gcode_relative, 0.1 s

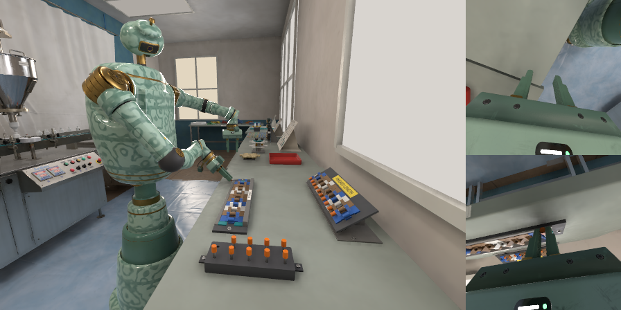R 395 88 29, 71 -1 -71, 1 100 0, 11. L 377 340 119, -1 0 -100, -98 -21 0, 42. Base. Camera 555 -914 365, -14 97 -21, 99 14 -2

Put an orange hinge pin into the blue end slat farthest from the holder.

T1 G91 G1 X4.3 Y-0.4 Z-0.1 A0.0 B0.0 C0.0 S0.0
